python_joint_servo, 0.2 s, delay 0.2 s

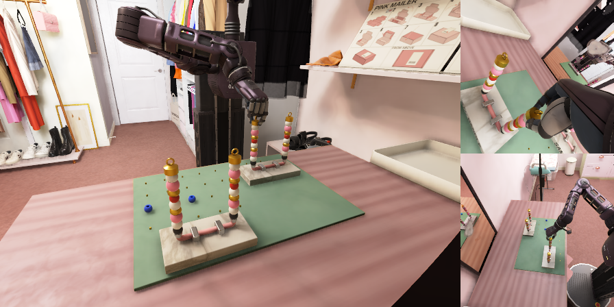R joints 117 52 -117 130 64 -55 67, 453 -108 195, 1 1 -100, 93 36 1, 8, tips 12 25 104, 13 54 105, 6 38 52, -9 36 47, -18 35 42. Torso joints 661. Base. Camera 992 -435 370, -83 38 -41, 41 91 1
arm.servo_j([2.034, 0.901, -2.049, 2.263, 1.109, -0.967, 1.172])
arm.gripper.move(0.008)
arm.move_thumb(0.012, 0.025, 0.104)
arm.move_index(0.013, 0.054, 0.105)
arm.move_middle(0.006, 0.038, 0.052)
arm.move_ring(-0.009, 0.036, 0.047)
arm.move_little(-0.018, 0.035, 0.042)
torso.move(0.661)
base.move(0.000, 0.000, 0.000)

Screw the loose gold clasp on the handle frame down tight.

arm.servo_j([2.055, 0.894, -2.040, 2.253, 1.155, -0.984, 1.156])
arm.gripper.move(0.014)
arm.move_thumb(0.012, 0.020, 0.104)
arm.move_index(0.013, 0.059, 0.105)
